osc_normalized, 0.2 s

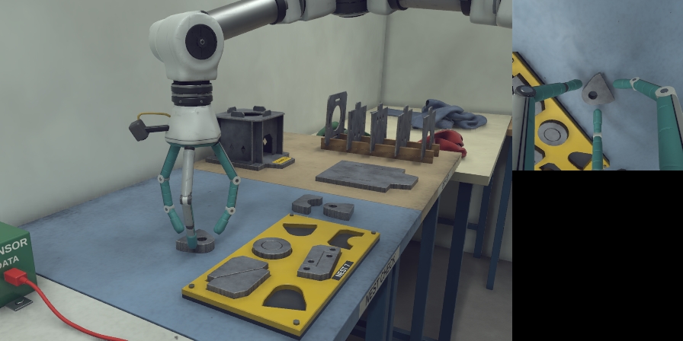R 538 -18 887, 0 1 -100, 40 -92 -1, 58, tips 0 -36 200, 31 18 200, -30 17 199. Base. Camera 153 537 1185, 43 -86 -28, -89 -45 0

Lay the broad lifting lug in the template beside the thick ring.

[0.005, 0.002, -0.029, 0.000, 0.000, 0.000, 0.34, 0.000, 0.000, 0.000, 0.000, 0.000, 0.000, 0.000, 0.000, 0.000, 0.000, 0.000, 0.000]
